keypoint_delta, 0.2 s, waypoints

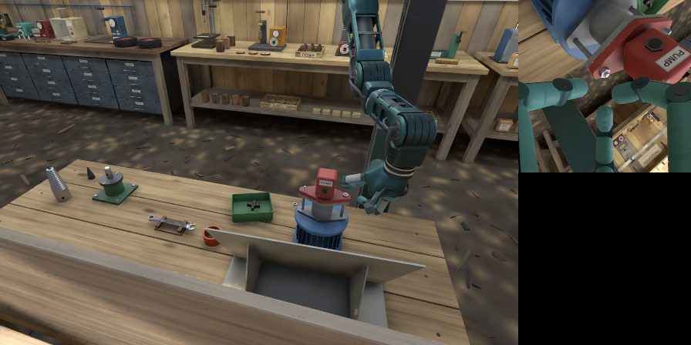R 250 464 602, -30 73 62, -34 -69 64, 27, tips 0 -28 142, 15 9 138, -16 9 141. Base. Camera 692, -1 56 83, 100 1 0

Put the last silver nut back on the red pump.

R489476494506512483479513478t500506493i505503498m496502495 B500500500
